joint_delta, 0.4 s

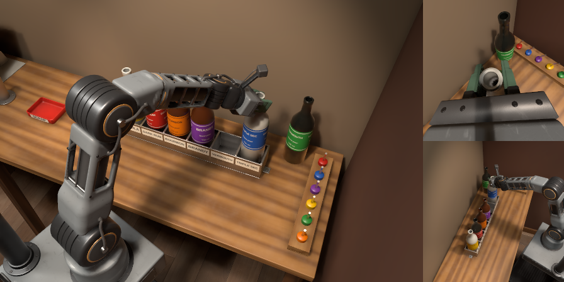R joints 3 16 108 -88 18 -80, 624 -86 1106, 77 -35 -54, -42 -91 0, 29. Torso joints 510. Camera -84 -461 1844, 52 40 -76, 62 -78 1

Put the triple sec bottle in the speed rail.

R500535528324507687489
